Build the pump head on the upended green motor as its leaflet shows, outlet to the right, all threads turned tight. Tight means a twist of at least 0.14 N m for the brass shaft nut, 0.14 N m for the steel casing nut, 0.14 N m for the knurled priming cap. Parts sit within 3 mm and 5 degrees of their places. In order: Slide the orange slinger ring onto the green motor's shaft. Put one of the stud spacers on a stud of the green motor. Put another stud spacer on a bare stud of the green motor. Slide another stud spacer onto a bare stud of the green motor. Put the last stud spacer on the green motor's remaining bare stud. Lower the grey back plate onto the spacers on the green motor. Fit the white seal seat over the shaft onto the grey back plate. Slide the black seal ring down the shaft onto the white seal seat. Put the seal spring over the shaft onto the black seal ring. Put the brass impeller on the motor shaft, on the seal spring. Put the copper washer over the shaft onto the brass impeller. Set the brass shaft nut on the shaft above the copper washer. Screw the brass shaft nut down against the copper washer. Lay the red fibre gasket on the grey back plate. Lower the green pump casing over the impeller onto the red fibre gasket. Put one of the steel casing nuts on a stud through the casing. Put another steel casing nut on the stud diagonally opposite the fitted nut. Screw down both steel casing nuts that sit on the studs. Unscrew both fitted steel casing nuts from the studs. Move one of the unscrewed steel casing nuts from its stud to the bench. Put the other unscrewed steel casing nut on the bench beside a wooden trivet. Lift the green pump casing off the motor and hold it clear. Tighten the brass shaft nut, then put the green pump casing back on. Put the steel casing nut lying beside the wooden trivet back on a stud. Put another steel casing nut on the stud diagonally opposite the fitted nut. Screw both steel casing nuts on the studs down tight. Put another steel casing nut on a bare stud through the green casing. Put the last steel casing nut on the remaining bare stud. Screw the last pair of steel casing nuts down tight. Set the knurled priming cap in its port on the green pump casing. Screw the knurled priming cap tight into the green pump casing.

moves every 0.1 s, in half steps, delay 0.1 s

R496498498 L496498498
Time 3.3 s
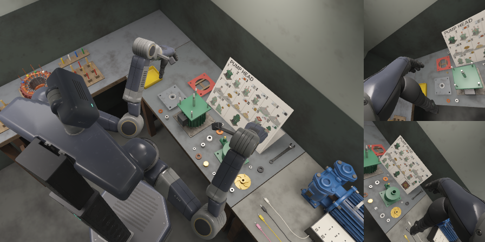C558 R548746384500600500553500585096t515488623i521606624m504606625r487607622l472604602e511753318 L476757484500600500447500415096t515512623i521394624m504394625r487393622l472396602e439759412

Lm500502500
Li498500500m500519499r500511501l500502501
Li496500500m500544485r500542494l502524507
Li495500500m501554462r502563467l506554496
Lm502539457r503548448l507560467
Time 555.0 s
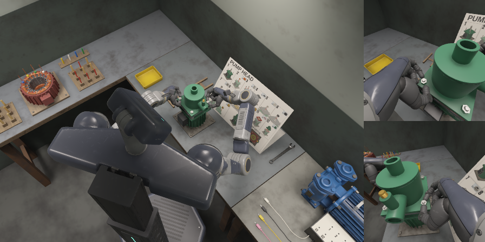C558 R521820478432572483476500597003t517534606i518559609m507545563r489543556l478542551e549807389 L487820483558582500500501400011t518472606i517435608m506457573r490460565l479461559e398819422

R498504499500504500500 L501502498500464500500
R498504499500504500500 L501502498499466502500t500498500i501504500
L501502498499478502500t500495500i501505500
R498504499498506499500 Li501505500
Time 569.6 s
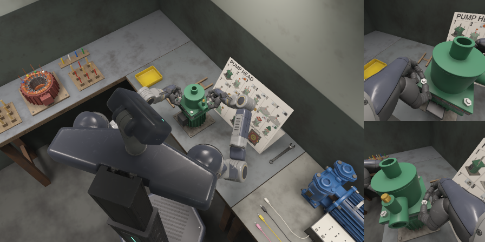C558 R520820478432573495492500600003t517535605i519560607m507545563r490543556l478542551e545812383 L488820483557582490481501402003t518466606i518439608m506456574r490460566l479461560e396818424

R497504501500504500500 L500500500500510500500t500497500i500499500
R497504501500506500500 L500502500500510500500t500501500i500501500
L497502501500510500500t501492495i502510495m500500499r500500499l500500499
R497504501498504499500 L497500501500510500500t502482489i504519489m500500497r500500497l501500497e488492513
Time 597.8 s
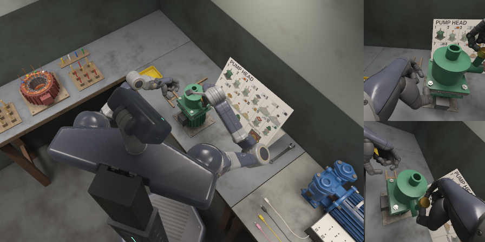C558 R515797466487599503509498600012t518528607i518564608m506544563r490542556l478541551e564791391 L481810484550582471449501414013t517473607i517433608m507457574r490460566l479461559e387808436

Re512486498
Re528466494
Re538448492
Re538442492
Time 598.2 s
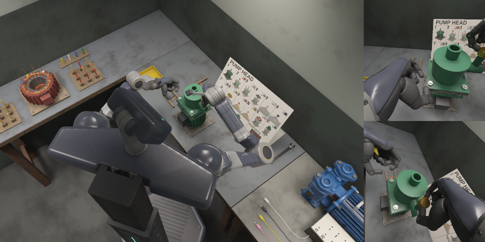C558 R515797466487599503509498600012t518528607i518564608m506544563r490542556l478541551e569784390 L481810484550582471449501414013t517473607i517433608m507457574r490460566l479461559e387808436

Re534440490
Re527446492
hold
hold
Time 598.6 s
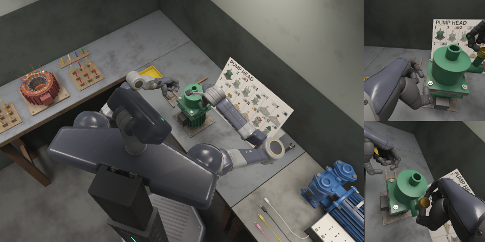C558 R515797466487599503509499600012t518528607i518564608m506544563r490542556l478541551e574775388 L481810484550582471449501414013t517473607i517433608m507457574r490460566l479461559e387808436

hold
Rt500505498i501493497
Rt500501500i500499500
Rt500499500i500501500
Rt500497500i500503500
Rt500496500i500504500
Rt499494501i499506500m500500502r500499501l500499501
Rt499497500m500499506r500499504l500499504
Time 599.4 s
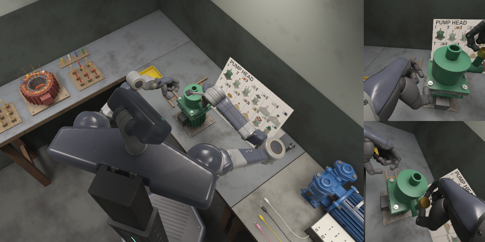C558 R515797466487599502509499600016t518525607i518568608m506544563r490542556l478541551e575774388 L481810484550582471449501414013t517473607i517433608m507457574r490460566l479461559e387808436

Ri499502499m500500506l500499503
R492498499t500503499i500497499m500500509r500499508l501499507
R474498500497500501500t501508498i501492498m500500504r500499505l501499504
R464498492t500502499i500499500m500500504r500500504l501499504
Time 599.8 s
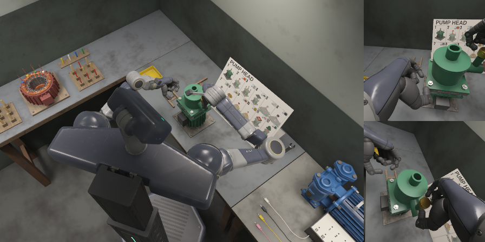C558 R514797466487599502509499600018t517523607i517570607m507543572r490540564l479539558e574774390 L481810484550582471449501414013t517473607i517433608m507457574r490460566l479461559e387808436

R476498475t500507498i500495498m500500499r500500499l501500500
R497498471t500498501i500502501m500500501r500500501l500500501
R525498493t500498501
R543498507e512494475
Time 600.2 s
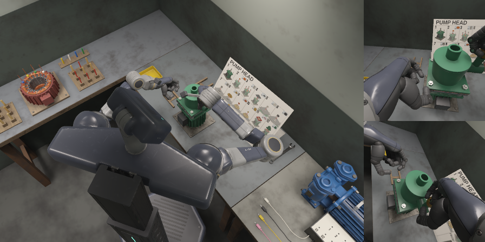C558 R510797462486599501509500600011t517529605i518566606m507543573r490540565l479539559e574775390 L481810484550582471449501414013t517473607i517433608m507457574r490460566l479461559e387808436

R555500492
R555502488i498498499
R532502522i499495499
R506498548i500497499
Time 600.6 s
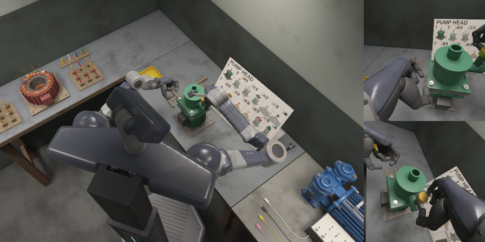C558 R519797462486599501508500600017t517525606i517571608m506543574r490540566l479539560e576775383 L481810485550582471449501414013t517473607i517433608m507457574r490460566l479461559e387808436

R475498524i500499500
R455500499
R448500507
R447502509e484490539
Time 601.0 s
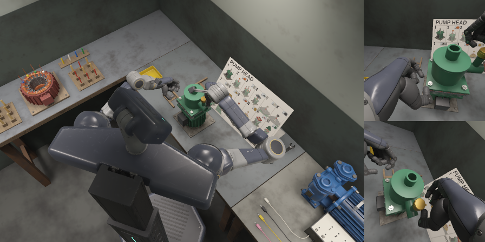C558 R517797467487599501509500600016t511525606i517568608m506543574r490540566l479539560e574774389 L482810484550582471449501414013t517473607i517433608m507457574r490460566l479461559e387808437

R463502479t508503499
R490502455t504503499
R523500475t501501500
R543498496t498500500
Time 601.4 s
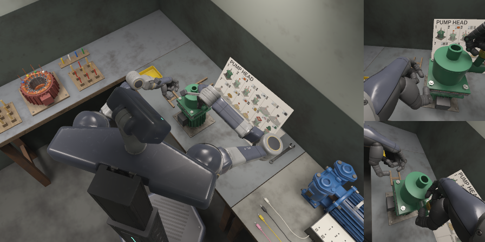C558 R510797464486599501509500600016t519525607i517568608m506543574r490540566l479539560e574774390 L481810485550582471449501414013t517473607i517433608m507457574r490460566l479461559e387808436

R552498484
R545500484
R527500524i501495499e503492503
R504500549
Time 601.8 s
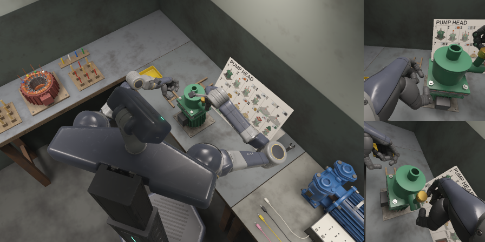C558 R519797462486599501509500600016t517526607i517570608m506543574r490540566l479539560e576776383 L481810485550582471449501414013t517473607i517433608m507457574r490460566l479461559e387808436

R475500524
R456498497
R448498507i499501500
R451500510t506502500
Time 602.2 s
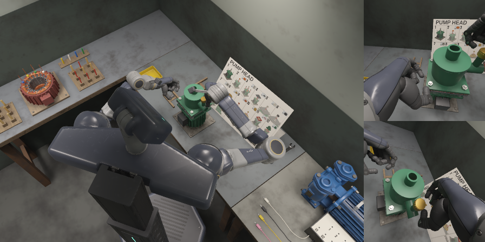C558 R517797467486599501509501600018t512523607i518568608m506543574r490540566l479539560e575774389 L482810484550582471449501414013t517473607i517433608m507457574r490460566l479461559e387808437

R467500476t506505498e498498504
R493502454
R523498475t500501500
R541498495
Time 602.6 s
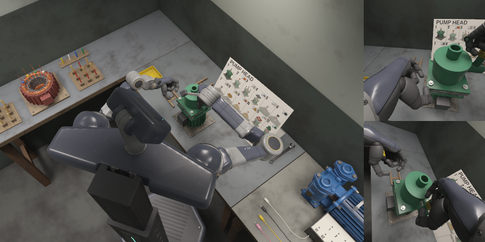C558 R510798464486599501509500600015t518526606i517569608m506543574r490540566l479539560e574774390 L481810485550582471449501414013t517473607i517433608m507457574r490460566l479461559e387808437

R551500486t499499500
R545500486t499499500i500496499
R527500524i501494498
R504500549i500497499
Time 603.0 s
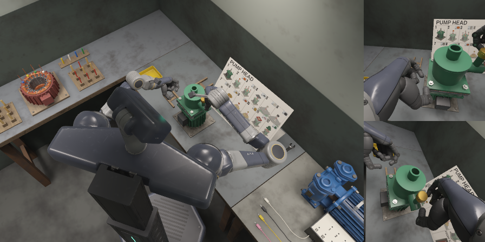C558 R519798462486599501509500600017t518525606i517570608m506543574r490540566l479539560e576775383 L481810485550582471449501414013t517473607i517433608m507457574r490460566l479461559e387808437

R475500524i500500499e491488533
R458498498i500501500
R448498507
R447500509t507501500
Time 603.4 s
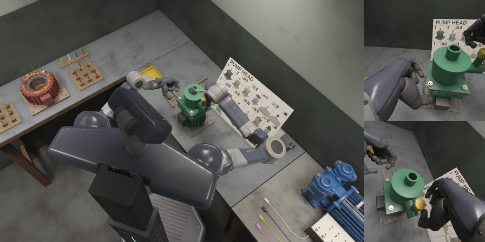C558 R516797467486599501509501600017t511524607i517568607m506543574r490540566l479539560e574773391 L482810484549582471449501414013t517473607i517433608m507457574r490460566l479461559e387808436

R464502477t508503498
R490504455t504503498
R523500475t500501499e513502468
R543498496t498500500e514496471
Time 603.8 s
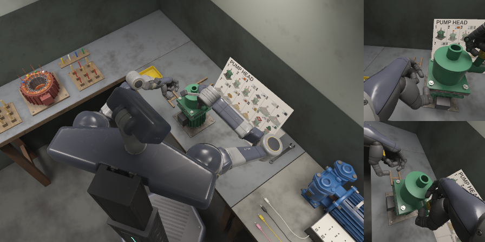C558 R510798464486599501509500600016t519525606i517568607m506544574r490540566l479539560e573775390 L481810485550582471449501414013t517473607i517433608m507457574r490460566l479461559e387808436

R552500484e515502458
R544500471
R521500474i500495499
R505498489i500496499
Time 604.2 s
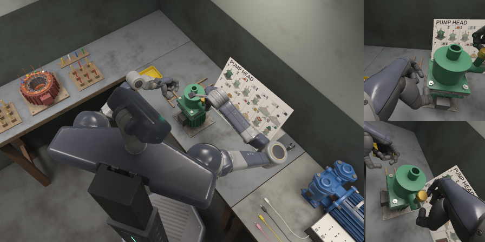C558 R519798461486599501509500600017t517526606i517571608m506543574r490540566l479539560e577775382 L481810485550582471449501414013t517473607i517433608m507457574r490460566l479461559e387808437

Ri500499500
hold
Ri500501500
R500498500
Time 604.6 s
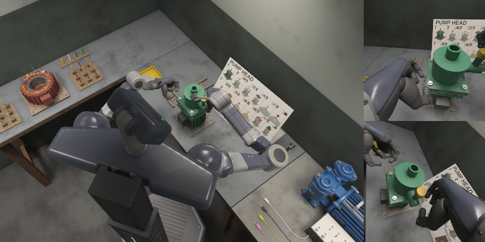C558 R520798460486599501509500600015t517525606i517568607m506543574r490540566l479539560e577776381 L481810484550582471449501414013t517473607i517433608m507457574r490460566l479461559e387808437

R502498527
R504498560
R488500545
R464500503
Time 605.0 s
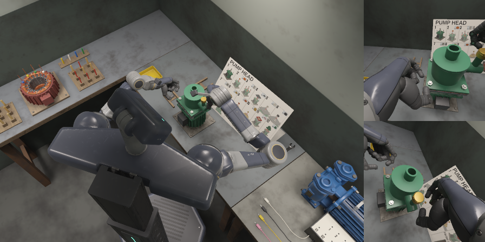C558 R520798466486599501509500600016t517525606i517568607m506543574r490540566l479539560e576775386 L481810484550582471449501414013t517473607i517433608m507457574r490460566l479461559e387808437

R451498498e490492530
R445500514t506499501e481488546
R450502495e488498525
R470504462t508504498e503508486
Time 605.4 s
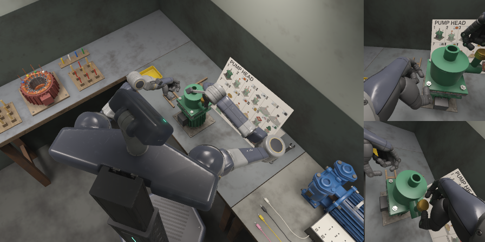C558 R514797467486599501508500600019t512522608i517569607m506543574r490540566l479539560e573773392 L482809483549582472449501414013t517473607i517433608m507457574r490460566l479461559e387808437

R506504464t502502499
R536498491t499501500
R547498491t498500500
R550498473
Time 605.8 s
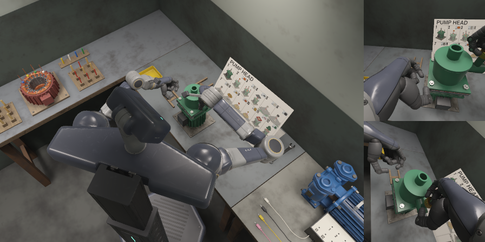C558 R512798464486599501508500600016t519526606i518570608m506543574r490540566l479539560e574774389 L481810485550582471449501414013t517473607i517433608m507457574r490460566l479461559e387808437

R532500470i500496499
R511500483i500495499
hold
Ri500500501
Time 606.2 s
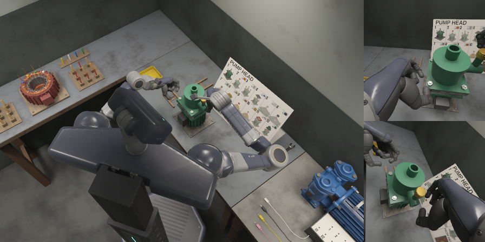C558 R520798460486599501509500600016t517525606i517568607m506543574r490540566l479539560e577776381 L481810484550582471449501414013t517473607i517433608m507457574r490460566l479461559e387808436

Ri500501500
R499498497
R500498504t500496500i500504500
R502498522
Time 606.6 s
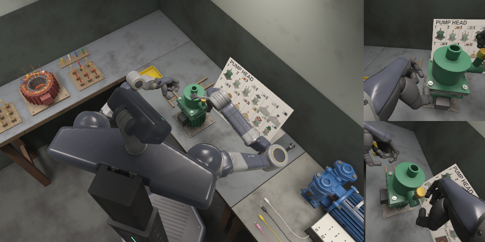C558 R520798460486599501509500600016t517526606i517569608m506543574r490540566l479539560e577776381 L481810484550582471449501414013t517473607i517433608m507457574r490460566l479461559e387808436

R500500532500494500500
R492500520500482500500e499492513
R487500506500472500500e501494503
R485500500500466500500
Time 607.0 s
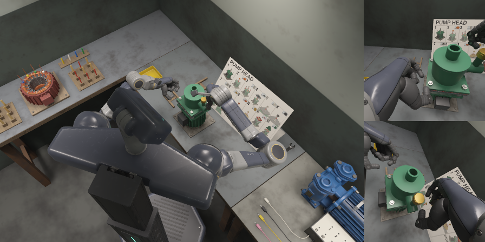C558 R519798465486599500503501600021t517522606i517572608m506543574r490540566l479539560e576775384 L481810484550582471449501414013t517473607i517433608m507457574r490460566l479461559e387808437

R483502500502466501500
R483502500502466501500
R487502501500472500500
R491500501500484500500
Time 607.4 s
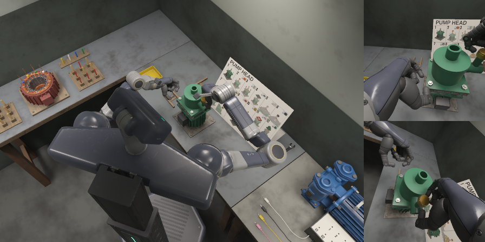C558 R516799465487599497477500597021t517522606i517572608m506543574r490540566l479539560e576776385 L481810484550582471449501414013t517473607i517433608m507457574r490460566l479461559e387808436

hold
R497500497
Rt500505500i500495500
hold
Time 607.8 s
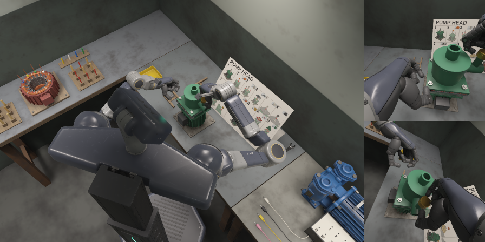C558 R515799466487599496470500596021t517522606i517572608m507543573r490540566l479539560e575776385 L481810484550582471449501414013t517473607i517433608m507457574r490460566l479461559e387808436

Ri500495500
Ri501495500
Rt500501500i501495500
Rt500502500i500500499
Rt500500499i500498499
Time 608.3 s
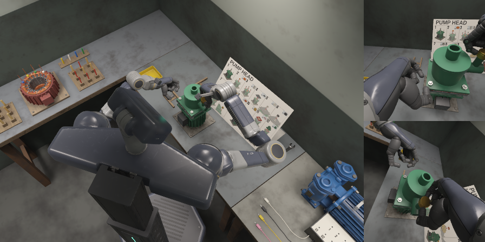C558 R515799466487599496471500596013t517527606i517566608m507543573r490540566l479539560e575776385 L481810484550582471449501414013t517473607i517433608m507457574r490460566l479461559e387808436

Rt501507497i502491496m500500499r500500498l500500498
Rt501514494i503484492m500500497r500500497l501500497
Rt501517493i503482490m500500497r500500497
Rm500500497r500500497l501501497
Rt502517493i504481490m500500497r500500497
R499500497500506500500m500500497r500500497l500500498
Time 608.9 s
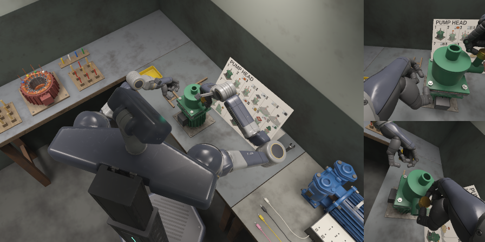C558 R515799466487599496471500596011t517528606i517565608m507543570r490540562l479539556e575776385 L481810484550582471449501414013t517473607i517433608m507457574r490460566l479461559e387808436

R499500497500520500500m500500497r500500497l500500498e503494499
R500500496501532498500
R500500496501536498500m500500497r500501497l500501498
R499502497500536500500
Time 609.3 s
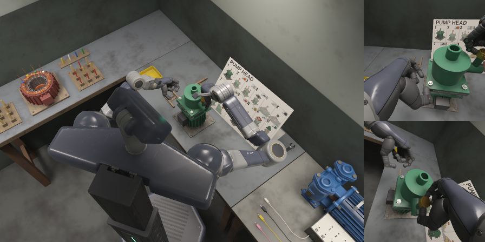C558 R515799466487599497483500599011t517529606i517565608m507544566r491540559l479540554e576775385 L481810484550582471449501414013t517473607i517433608m507457574r490460566l479461559e387808436

R499502497500536500500
R499500497500536500500m500501498r499501499l500501499
R497500497500536500500e496494520
R497502497500536500500
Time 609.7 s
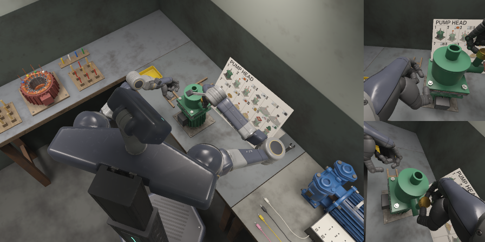C558 R515799466486599501513500599011t517528606i518565608m507544563r490541557l478541552e574774389 L481810484550582471449501414013t517473607i517433608m507457574r490460566l479461559e387808436

R497500497501536498500m500501500r500502499l500500499
R497500497501536498500
R497502497500536500500
R499502497500536500500e485494531
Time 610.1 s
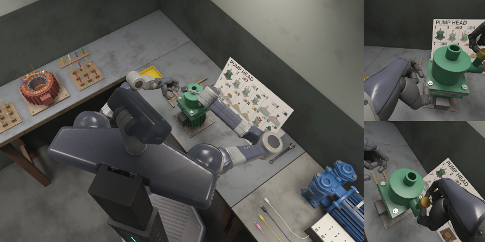C558 R515799465488599505537500593012t517529606i518565608m507545563r490543556l478542551e572773394 L481810484550582471449501414013t517473607i517433608m507457574r490460566l479461559e387808437

R499500497500536500500
R497500497500536500500
R497502497500536500500e479492537
R497502497500536500500e483476536
